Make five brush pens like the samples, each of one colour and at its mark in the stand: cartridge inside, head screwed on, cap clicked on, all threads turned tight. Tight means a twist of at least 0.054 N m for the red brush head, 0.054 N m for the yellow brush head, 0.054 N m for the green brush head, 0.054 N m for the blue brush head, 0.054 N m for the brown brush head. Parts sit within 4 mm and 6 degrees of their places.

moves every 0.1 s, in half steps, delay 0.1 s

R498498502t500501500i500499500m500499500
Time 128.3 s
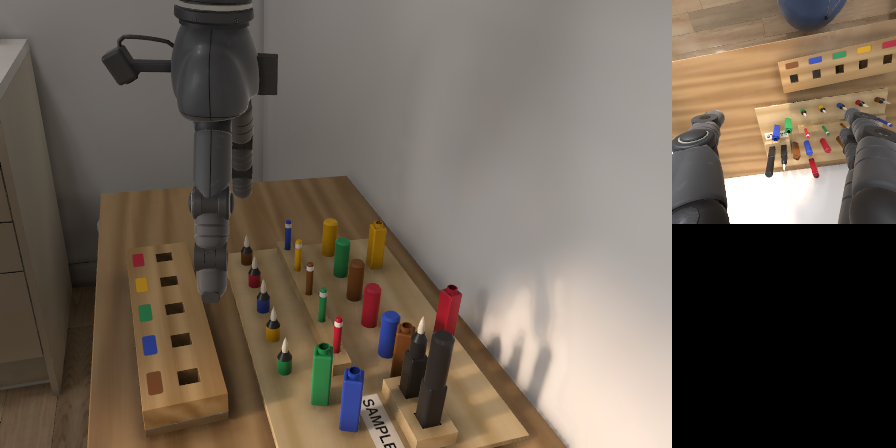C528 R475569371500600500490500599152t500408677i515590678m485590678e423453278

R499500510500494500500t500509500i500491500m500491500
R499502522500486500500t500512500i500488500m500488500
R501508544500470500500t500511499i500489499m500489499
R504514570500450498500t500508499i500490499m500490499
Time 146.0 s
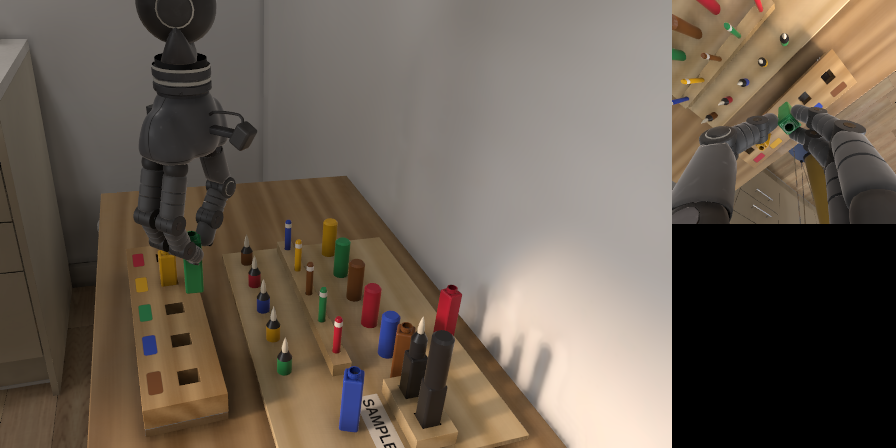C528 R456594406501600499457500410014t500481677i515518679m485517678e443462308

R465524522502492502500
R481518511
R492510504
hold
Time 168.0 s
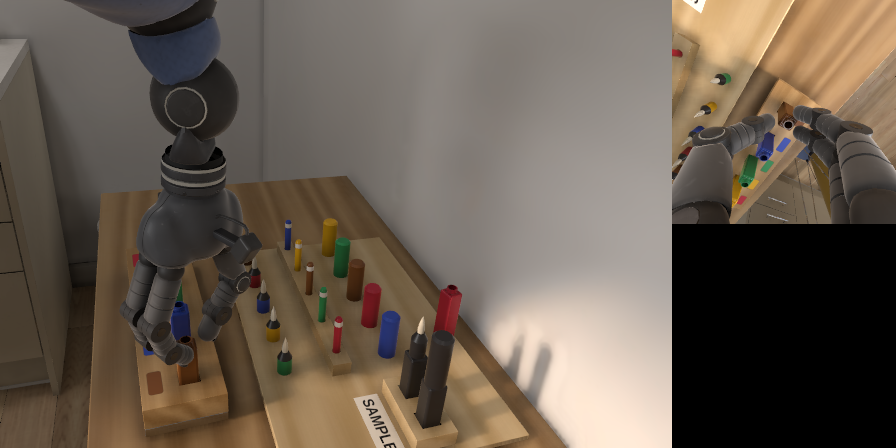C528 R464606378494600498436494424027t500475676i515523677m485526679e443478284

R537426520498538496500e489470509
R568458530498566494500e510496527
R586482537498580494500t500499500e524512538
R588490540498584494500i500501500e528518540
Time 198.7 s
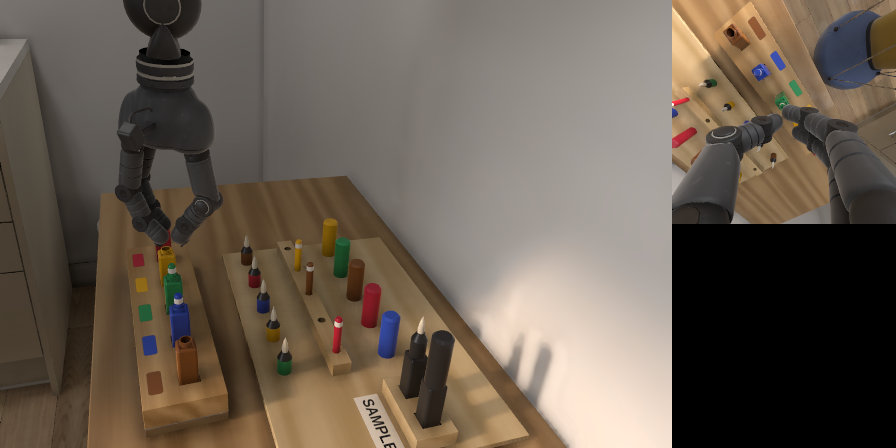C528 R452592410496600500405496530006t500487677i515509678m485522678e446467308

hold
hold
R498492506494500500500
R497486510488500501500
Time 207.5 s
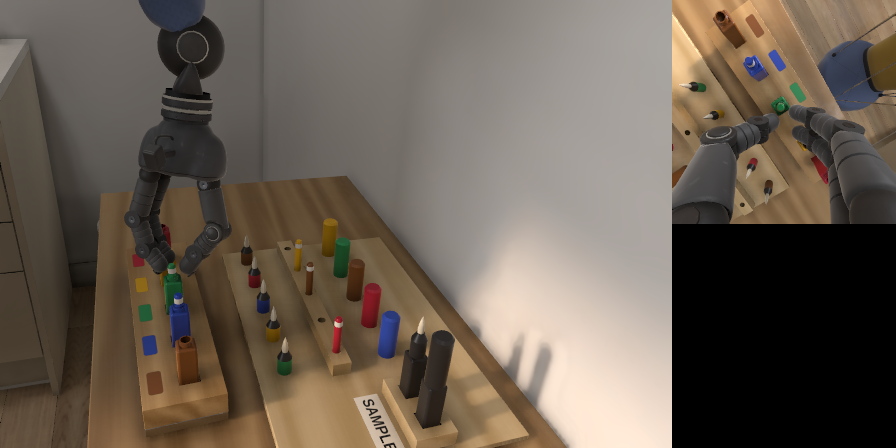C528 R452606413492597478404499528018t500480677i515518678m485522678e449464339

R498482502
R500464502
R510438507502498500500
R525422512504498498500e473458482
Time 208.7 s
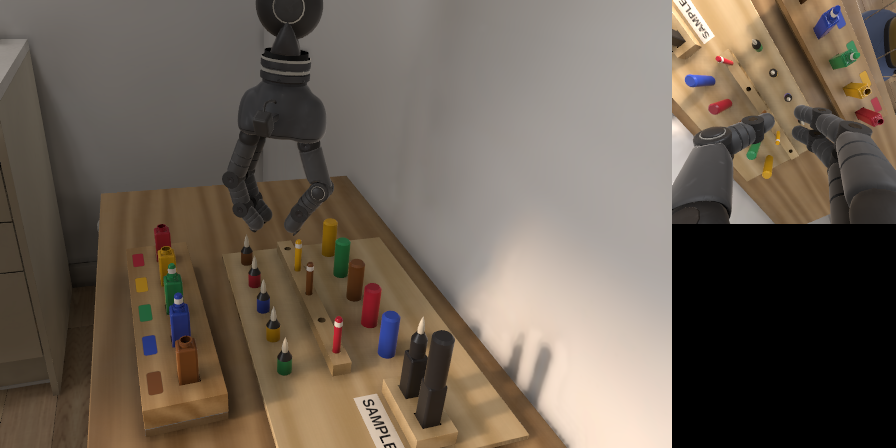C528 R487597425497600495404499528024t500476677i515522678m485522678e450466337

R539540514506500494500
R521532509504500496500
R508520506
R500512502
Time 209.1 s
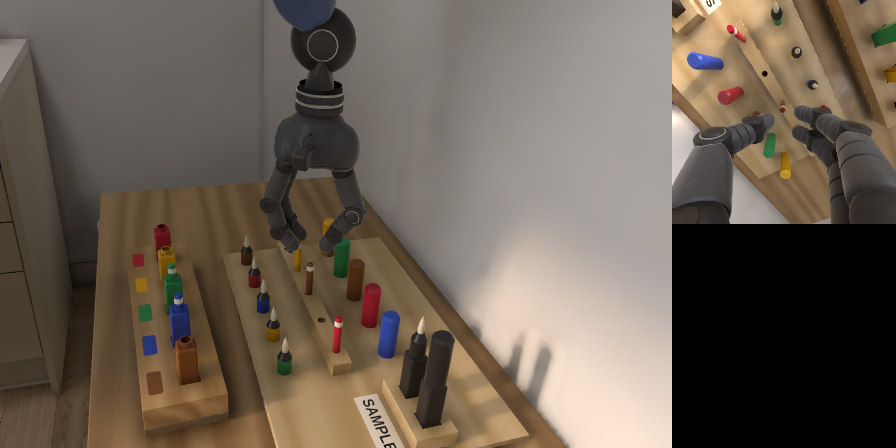C528 R495605428499600499404499528024t500476677i515522678m485522678e453471338

hold
hold
hold
hold
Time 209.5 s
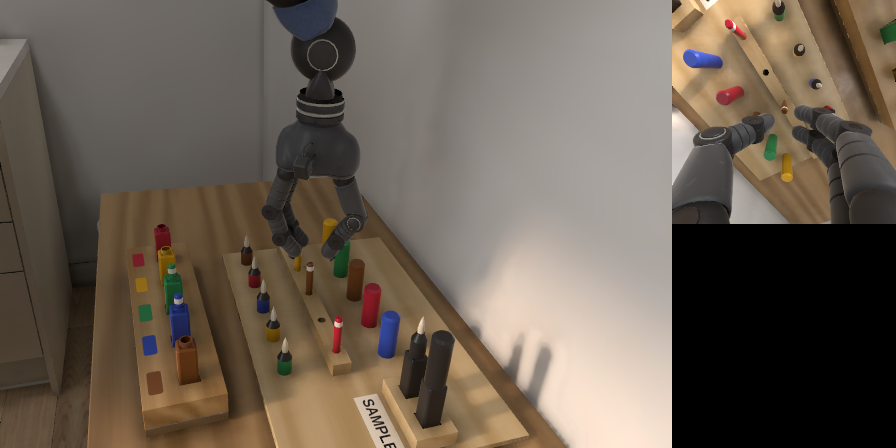C528 R495606428500600499404500528024t500476677i515522678m485522678e453473337

R498508504
R498518504
R498526502
R498526502
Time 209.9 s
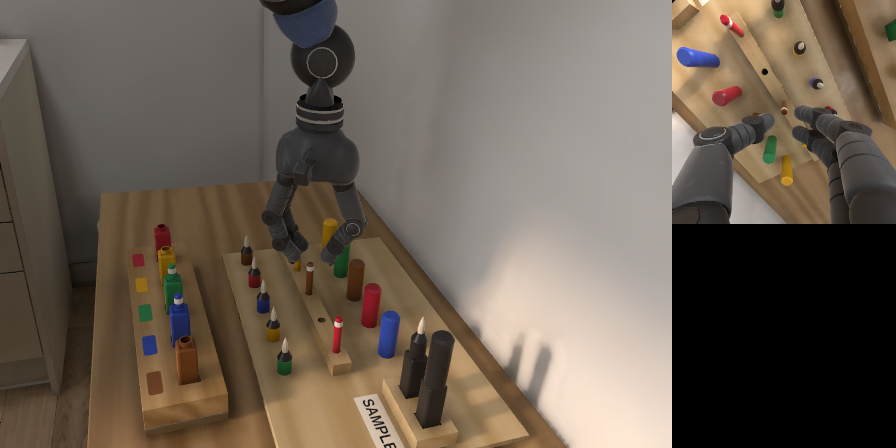C528 R495610428500600499404500528024t500476677i515522678m485522678e454475338

R498520502
R498510502
hold
hold
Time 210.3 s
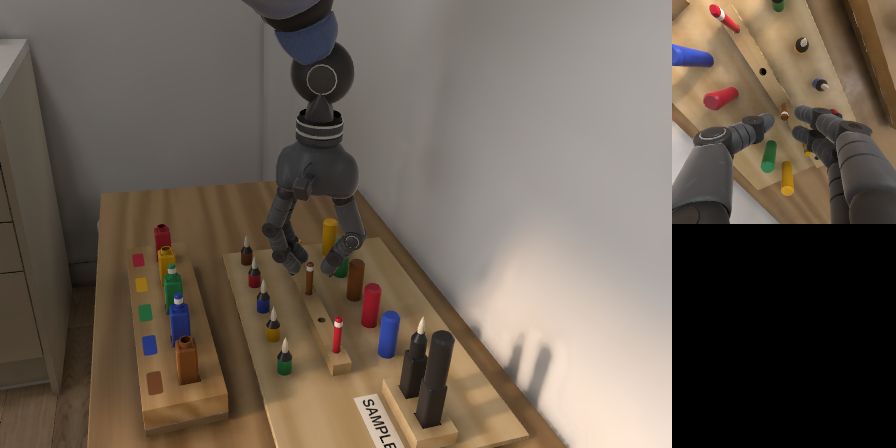C528 R495613428500600499404500528024t500476677i515522678m485522678e455477338

hold
Rt500511500i500492501
hold
Rt500510500i500491500
Ri500493499
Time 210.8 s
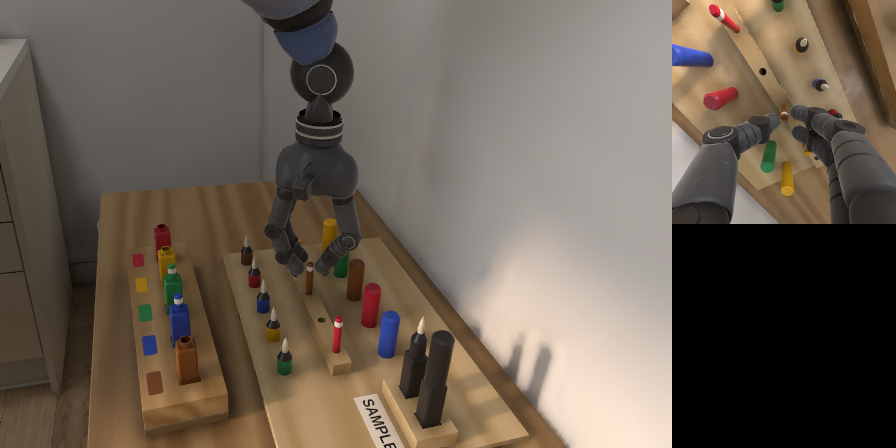C528 R495613428500600499404500528010t500486677i515515679m485522678e455477338

hold
Ri500495499
Rt500502499i500494498
Rt500503498i500492497
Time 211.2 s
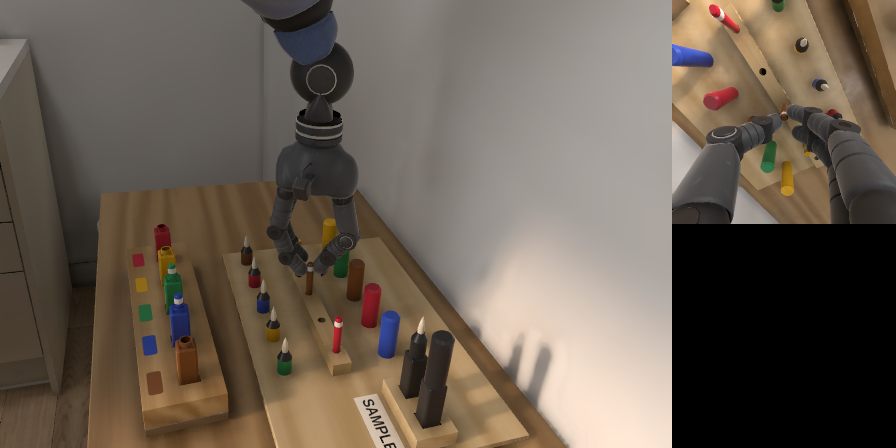C528 R495613428500600499404500528007t500487677i515512679m485522678e455477338

Rt500504498i500492496
Rt500505498i500491496
Rt500506498i500492496
hold
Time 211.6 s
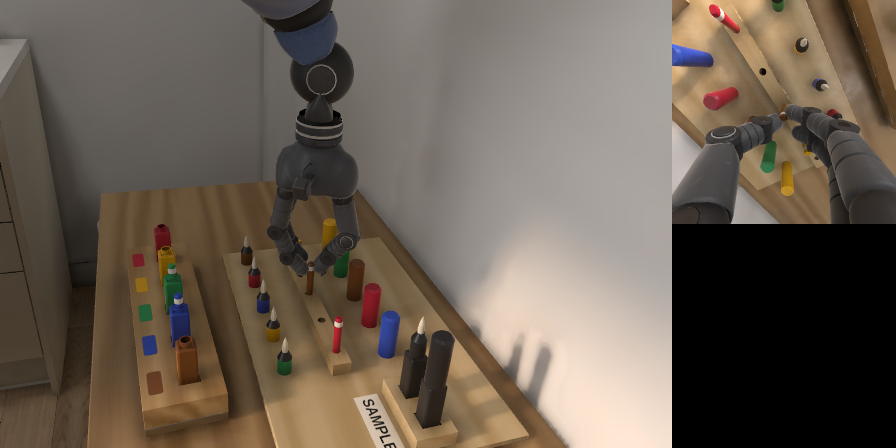C528 R495613428500600499404500528006t500487677i515510678m485522678e455477338

R498496502
R498478502
R496454498e488474493
R485424485e477452477
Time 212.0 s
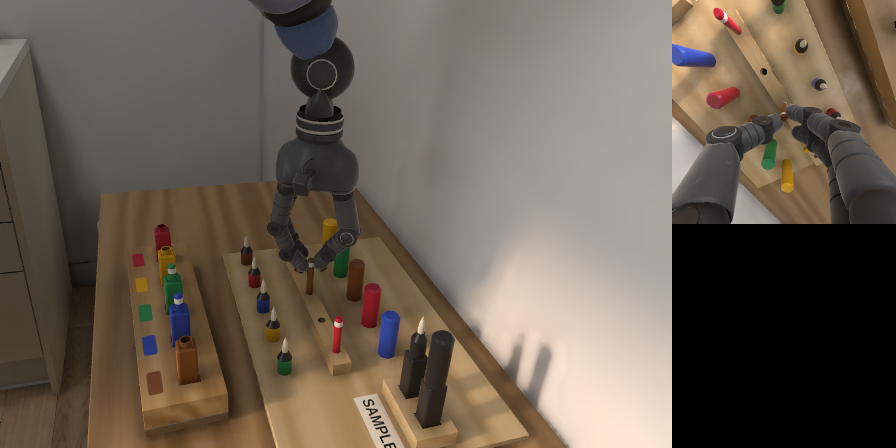C528 R495609428500600500404500528006t500488676i515511678m485522678e454474337

R472406466e469444454
R458410439e462444426
R443432416500498502500e462454407
R438448406e460464397
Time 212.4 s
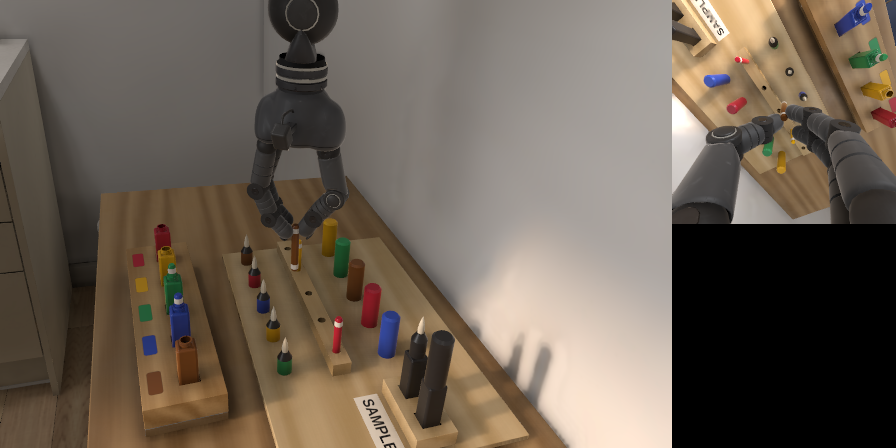C528 R487591415501600500404501527006t500488676i515511678m485522678e446461321

R434458402e458472395
R432468402e456478395
R432476404e454486399
R435488410e460496407
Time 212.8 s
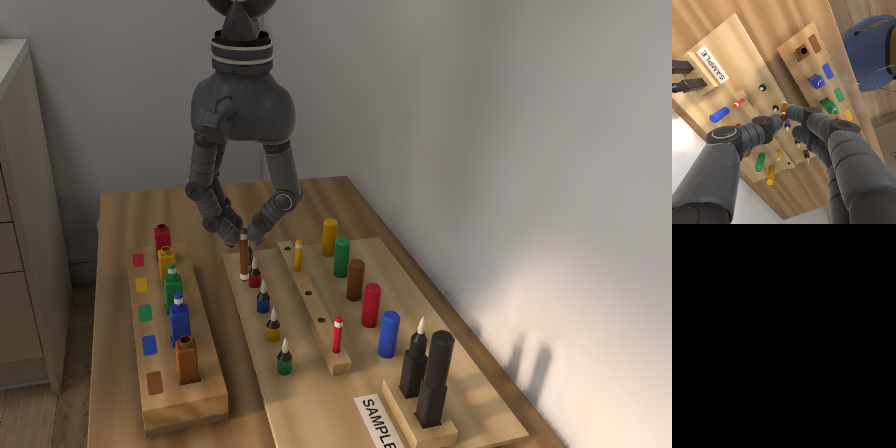C528 R473584393501600501404501527006t500488676i515511678m485522678e435455298

R445500422e467504422
R459512443e479510445
R474516464e492512465
R487512483
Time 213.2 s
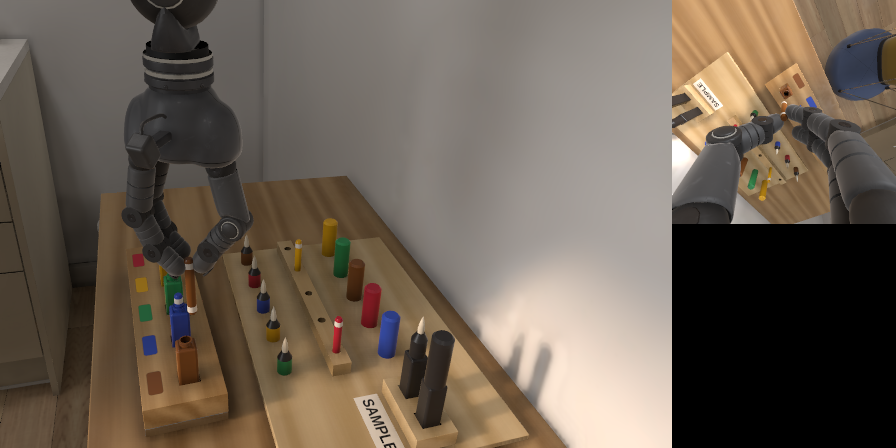C528 R464586380500600500404500527006t500488676i515511678m485522678e430456285

R492508496
R496504500
hold
hold
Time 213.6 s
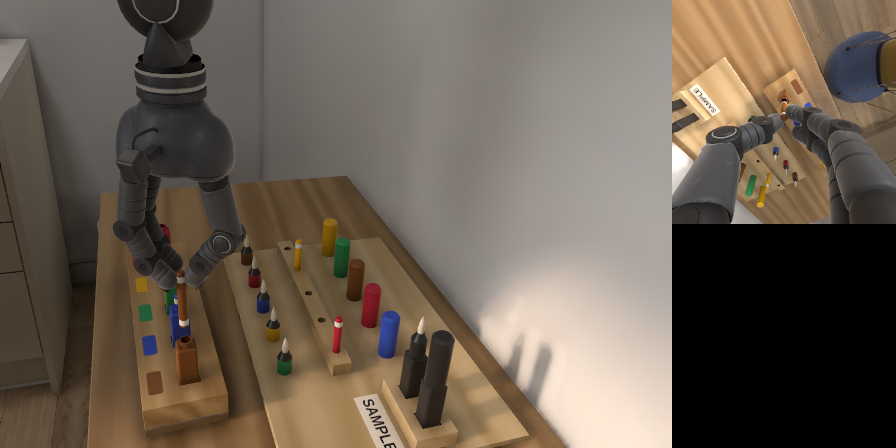C528 R463587379500600500404500527006t500488676i515511678m485522678e430457284

hold
R498506504
R498514504500500498500
R498514502
R498510500
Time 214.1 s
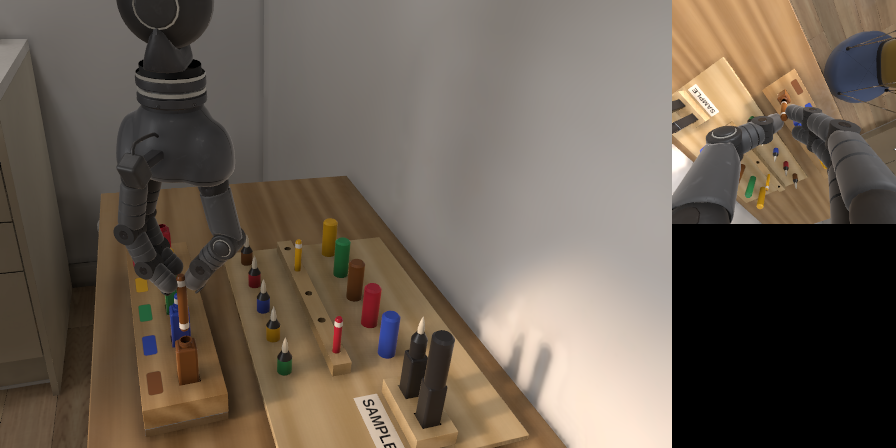C528 R463589379500600500404500527006t500488676i515511678m485522678e431458284

hold
hold
hold
R498500502500498500500
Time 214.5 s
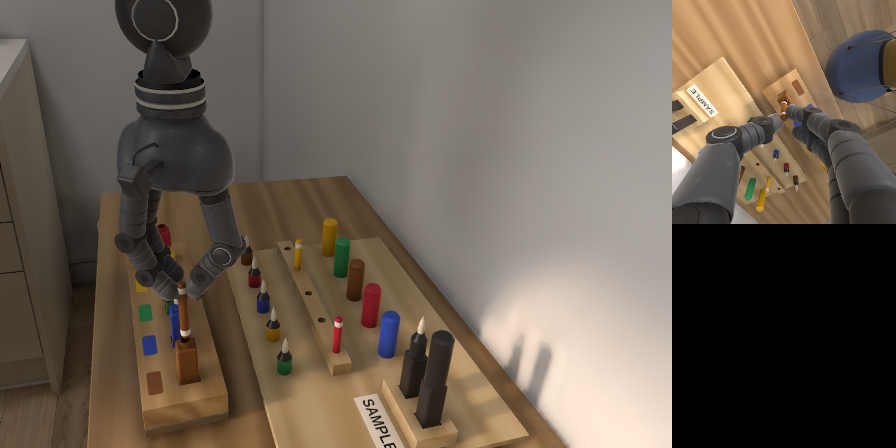C528 R463590379500600500404500527006t500488676i515511678m485522678e431459284

R498504502
R498510502
R498514502
R498526502
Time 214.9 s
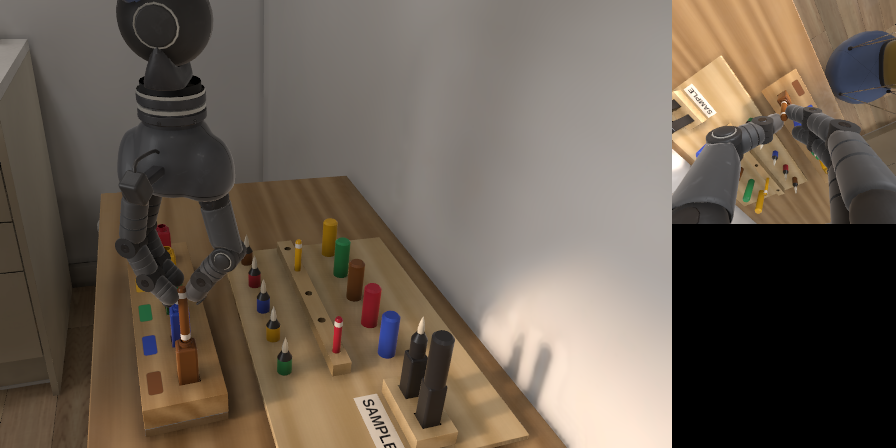C528 R463593379500600500403500526006t500488676i515511678m485522678e433461284

R496538502e518522507
R496546502e519526509
R498544504
R498532502
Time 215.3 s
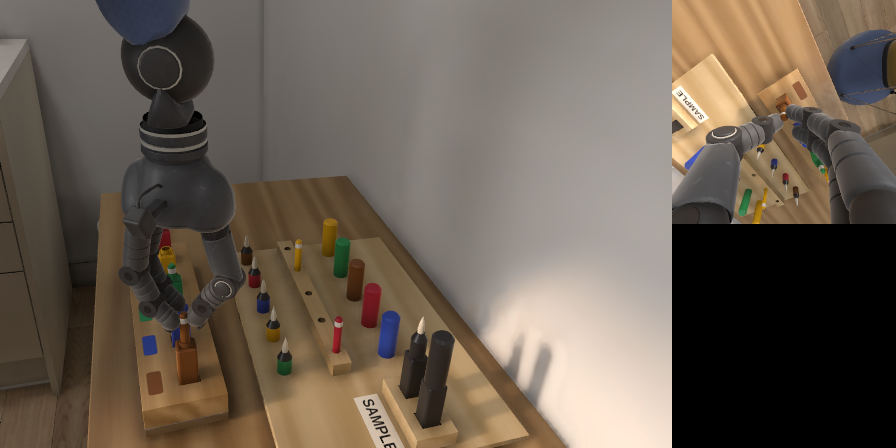C528 R463601379500600500403500526006t500488676i515511678m485522678e436464286

R498518500
R498506502
hold
hold
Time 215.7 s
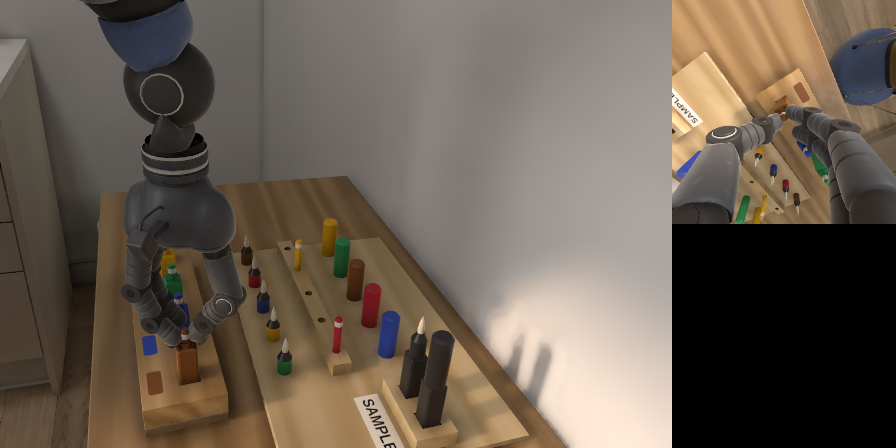C528 R463605379500600500403500526006t500488676i515511678m485522678e438467286

hold
Rt500500501i500499500
Rt500499500i500499500
Rt500499500i500501500m500502500
R498494502t500498499i500502499m500503500
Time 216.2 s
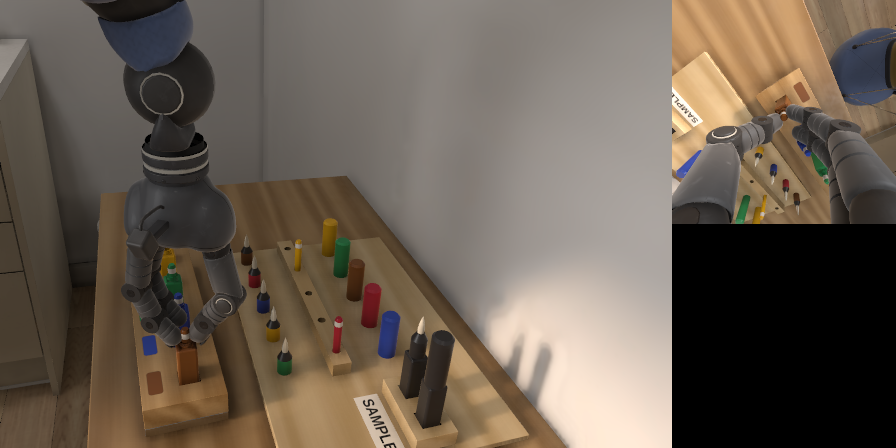C528 R463605379500600500403500526008t500487677i515512678m485522678e438467286

R498478502t500497499i500504499m500505500
R502456502t500490500i500510500m500507500
R521430513m500504500e480464507
R550418527m500499500e486460525
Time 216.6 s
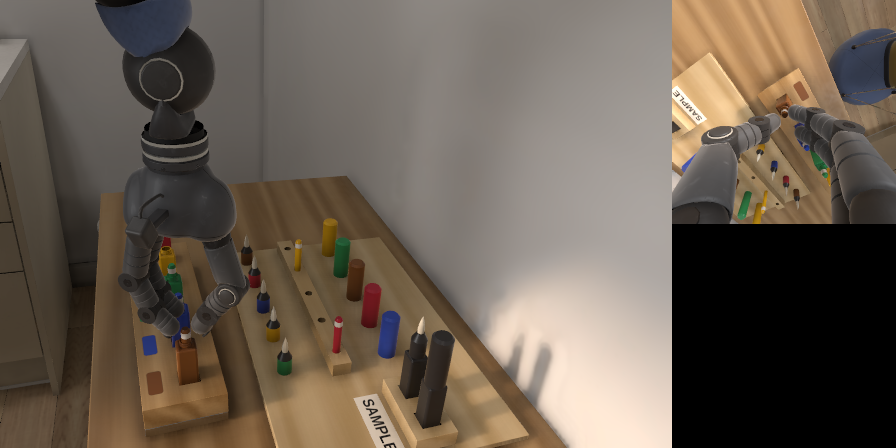C528 R464599379500600500403500526021t500480677i515518678m485528678e435462286

R582444541m500495500e511480549
R603486548498498500500m500494500e534506566
R611520549e547526575
R607536547e550536573
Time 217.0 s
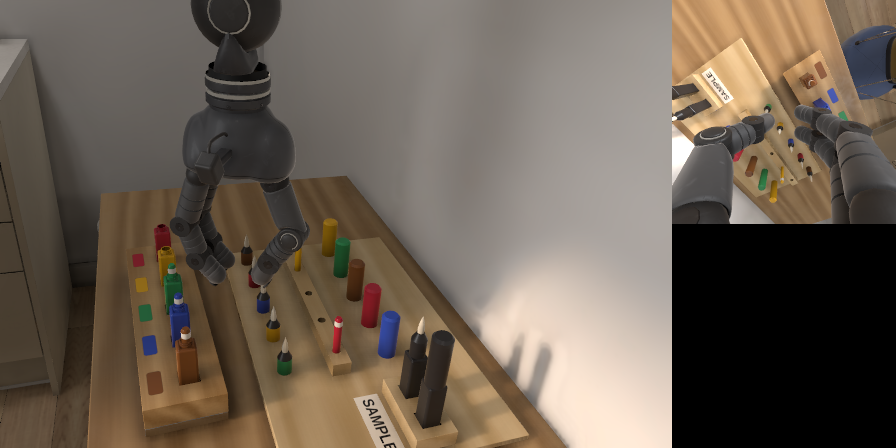C528 R483591388500600500403500525025t500476677i515523678m485524678e440461300

R592546542e548544565
R574552535e543546557
R551548523e532542538
R529538516e523534521
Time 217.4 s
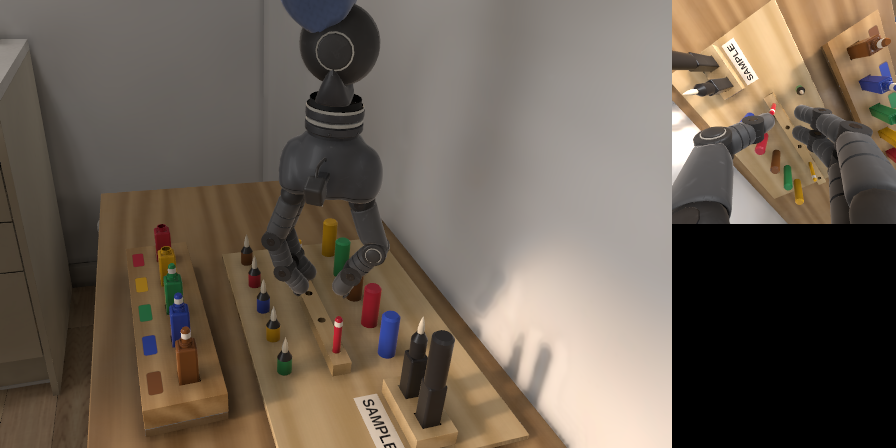C528 R503601396499600499403499525024t500476677i515523678m485523678e449469313

R512524507e515524509
R502514502e508514502
hold
hold
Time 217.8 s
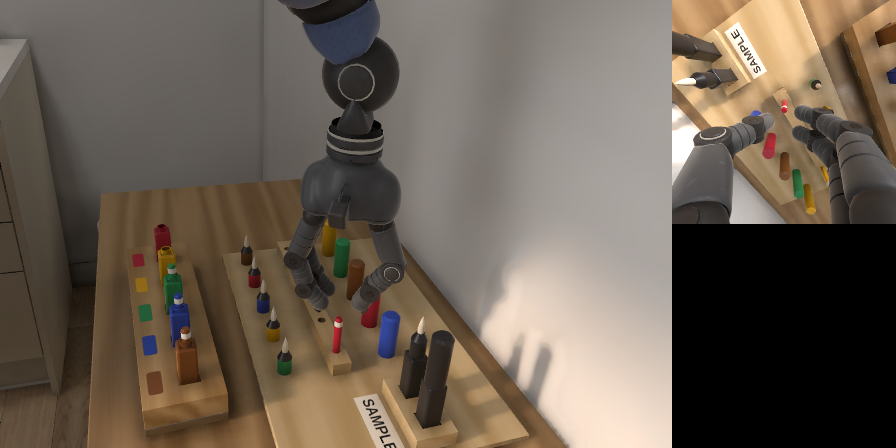C528 R505606398500600499403500525024t500476677i515523678m485523678e450472315

hold
hold
R498510502e510520497
R498520502e517536491
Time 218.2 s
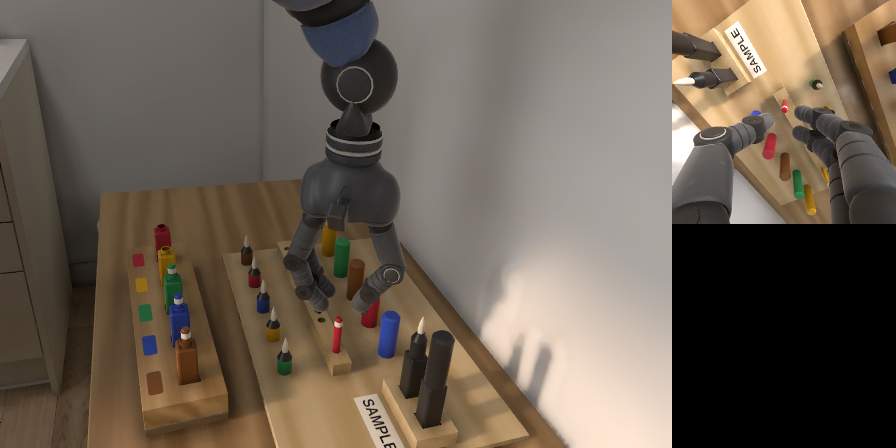C528 R505607398500600500403501525024t500476677i515523678m485523678e451473314

R498526502e519548487
R498526502
R498520502
R498508502500500500500
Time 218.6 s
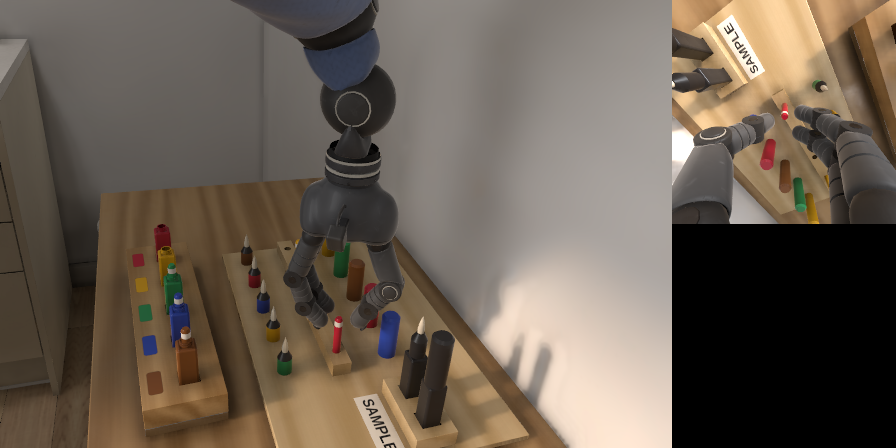C528 R506613398500600500403500525024t500476677i515523678m485523678e453480313

hold
R498498502
R498498502
hold
Rt500511500i500491500
Ri500492501
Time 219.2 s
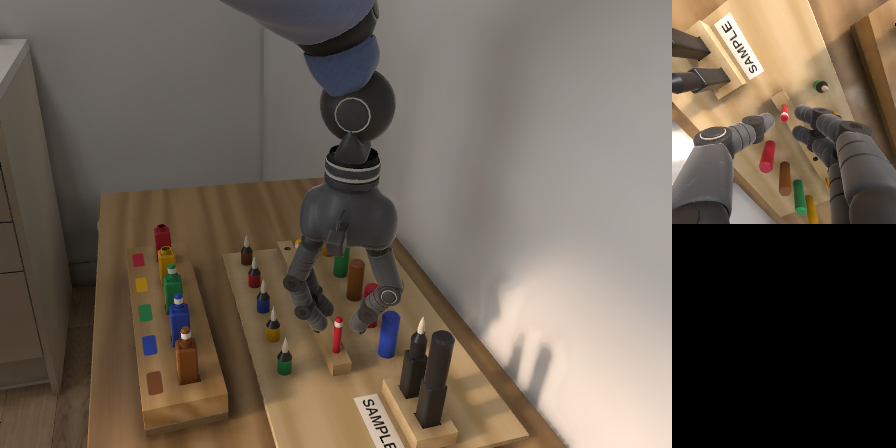C528 R505613398500600500403500525024t500476677i515522678m485523678e454480312

Rt500510500i500492500
Ri500493500
Ri500495499
Rt500501499i500495499
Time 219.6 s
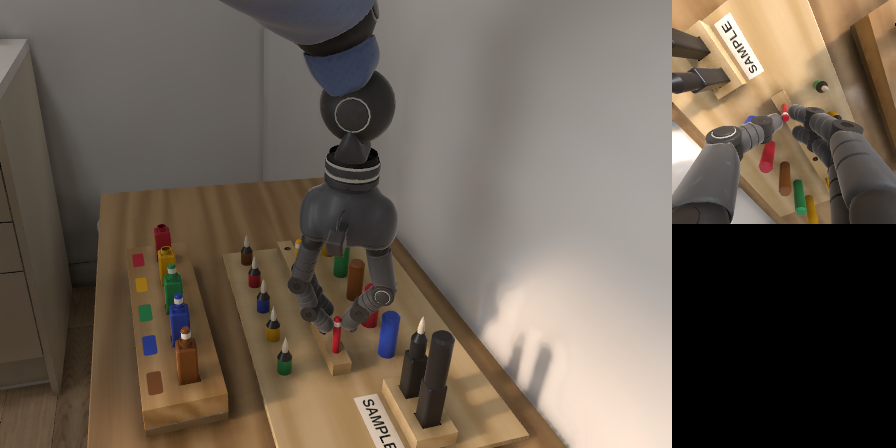C528 R505613398500600500403500525008t500487677i515513679m485523678e454480312

Rt500502499i500494498
Rt500503498i500492497
Rt500504498i500492496
Rt500505498i500491496
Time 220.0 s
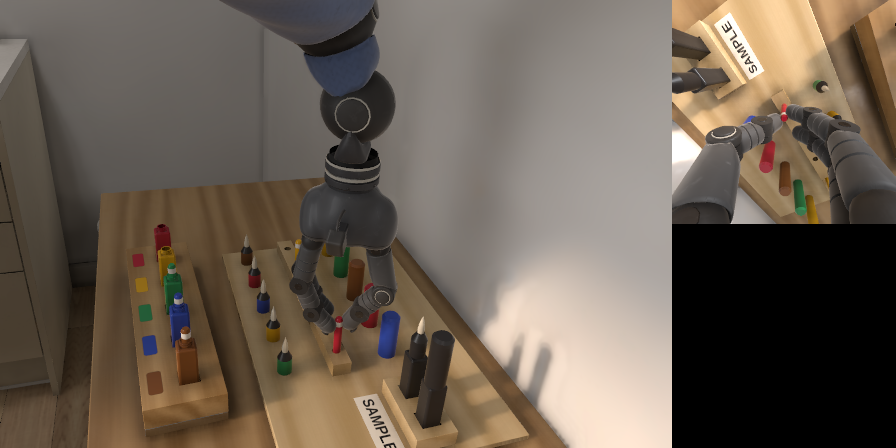C528 R505613398500600500403500525007t500487677i515511679m485523678e454480312

hold
hold
R498480502
R496458504
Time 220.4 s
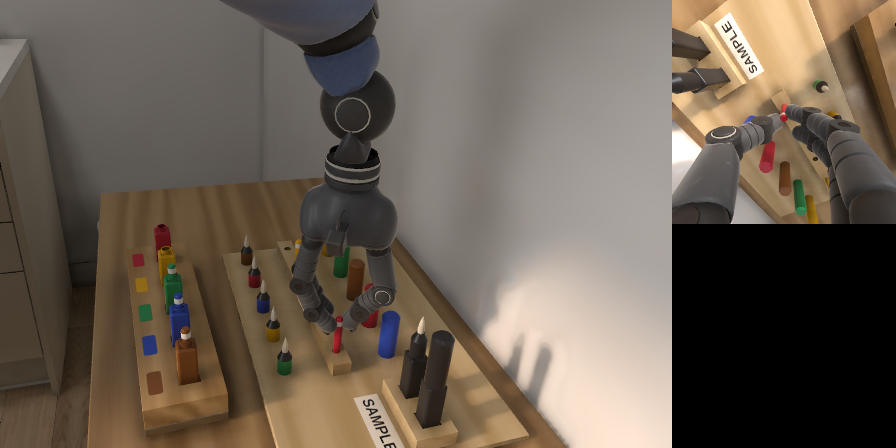C528 R505613398500600500403500525007t500487677i515510678m485523678e453480312

R483432511
R469416520
R444420539e479454509
R423436553e483460517
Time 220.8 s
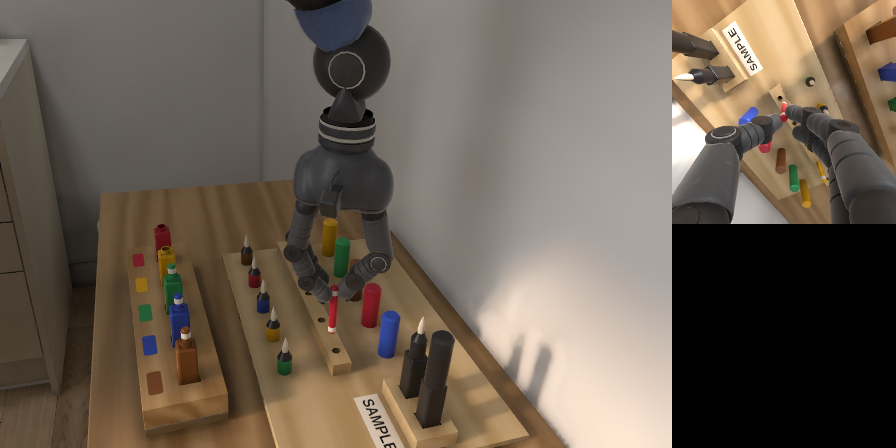C528 R501598401501600500403501525007t500487677i515510678m485523678e449470312

R410454563e489470521
R406462564e493476524
R406466564e496480526
R404472564e498484532
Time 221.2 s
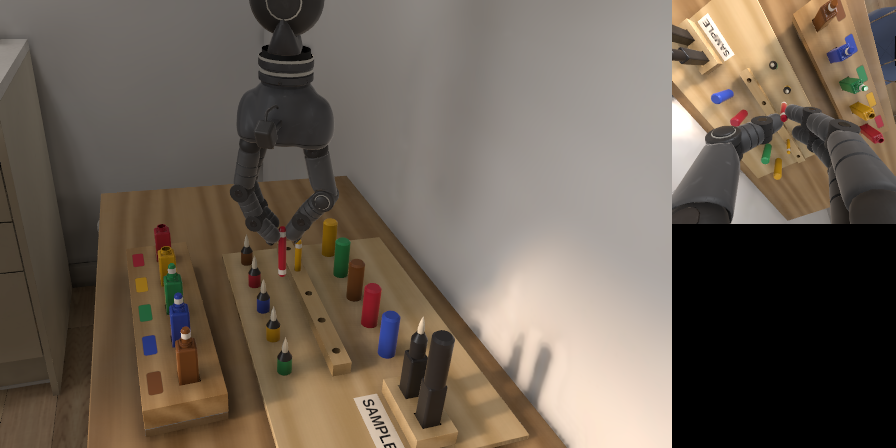C528 R481588414501600500403501525007t500487677i515510678m485523678e446463317

R404478564e498486536
R404480564e500488540
R402484566e501490544
R406490564e503496548
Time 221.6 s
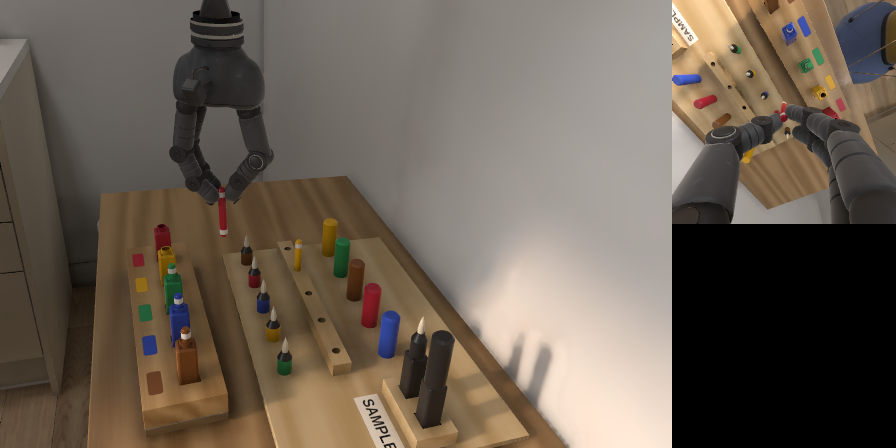C528 R460584427501600499403501525007t500487677i515510678m485523678e445459327

R414500557500498502500e505502546
R429508548e507506543
R448514535e508510533
R464514524
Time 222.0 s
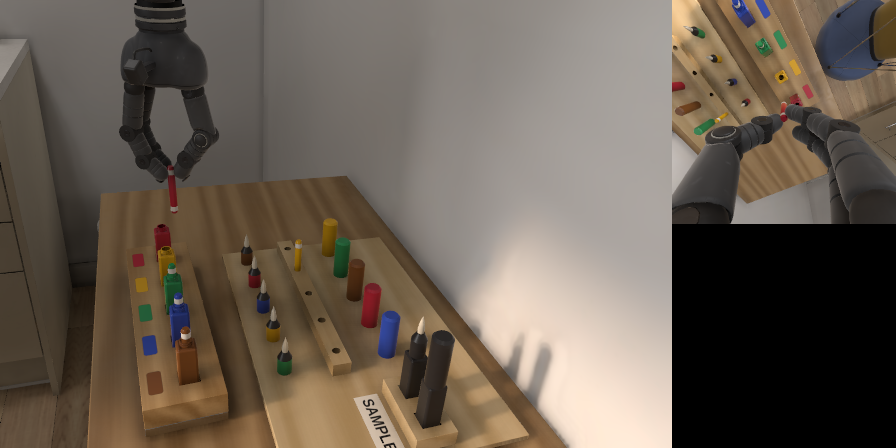C528 R443585438501600499403501524007t500487677i515510678m485523678e446459338

R481512513
R492508505502500502500
hold
hold
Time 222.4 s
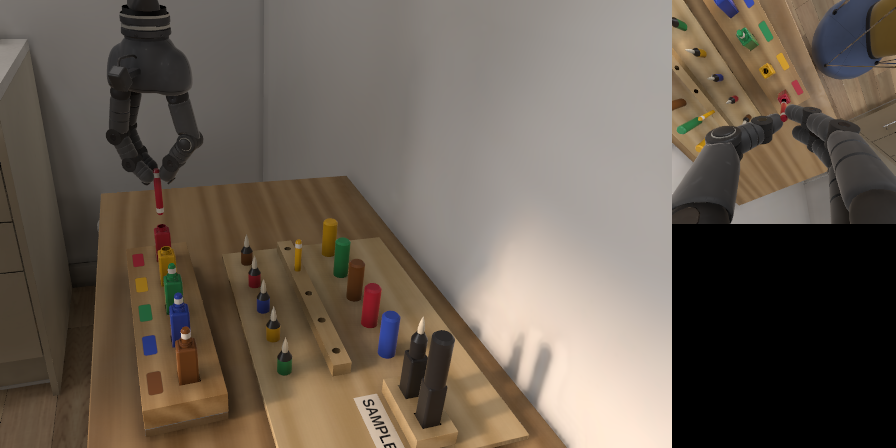C528 R440587440500600500403500524007t500487677i515510678m485523678e447461339

hold
R498508504
R498516502500498500500
R500516502
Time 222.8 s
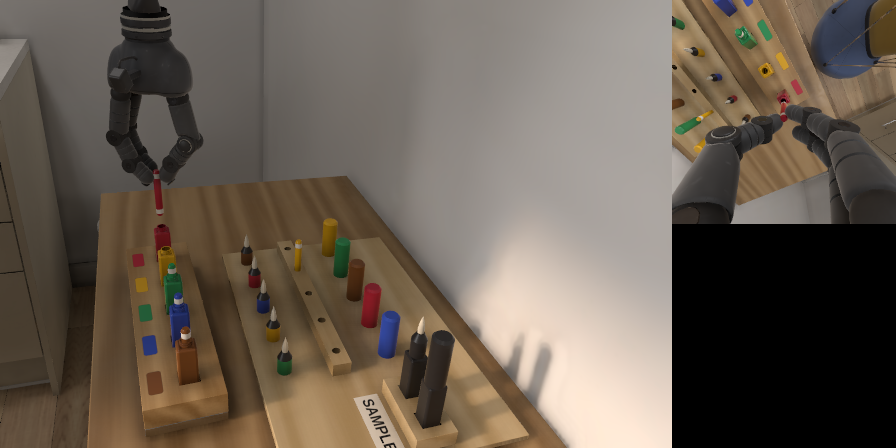C528 R440588441500600500403500524007t500487677i515510678m485523678e447461339

R500510502
R498504502
hold
hold
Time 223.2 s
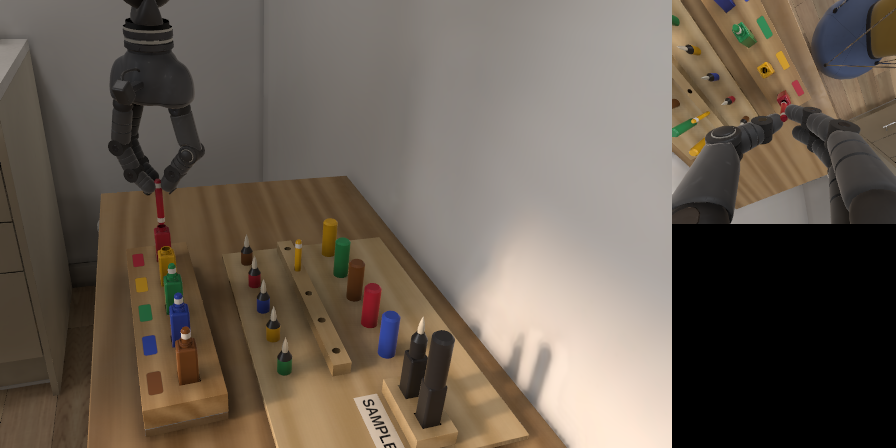C528 R440591440499600500403499523007t500487677i515510678m485523678e448463339

R498500502
R498504500
R498510500500498500500
R498514502
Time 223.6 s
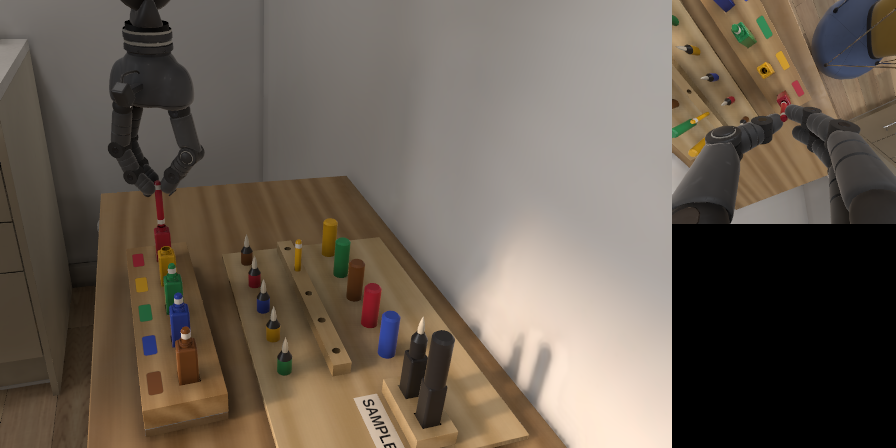C528 R440592440499600500403499523007t500487677i515510678m485523678e449464339

R498528502
R498540502e516526507
R498546502e515528509
R498544502e516530507
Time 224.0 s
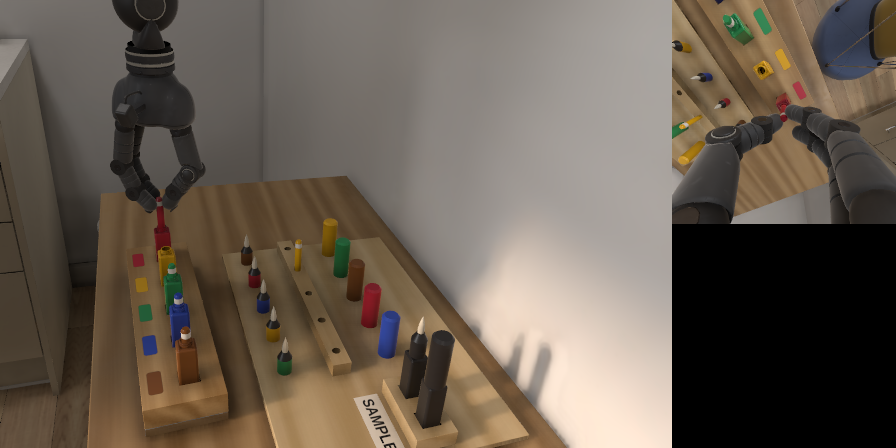C528 R440600440499600500403499523007t500487677i515510678m485523678e451469342

R498534502e514526503
R498520500e508514500
Re504508498
hold
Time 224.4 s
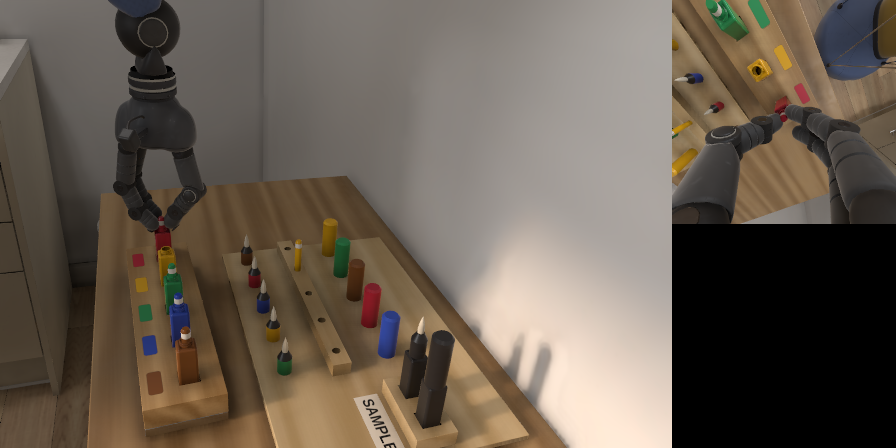C528 R440606440499600500403499523007t500487677i515510678m485523678e453472343

R498500502t500501500i500501501
Rt500502500
hold
Rt500501500i500499500
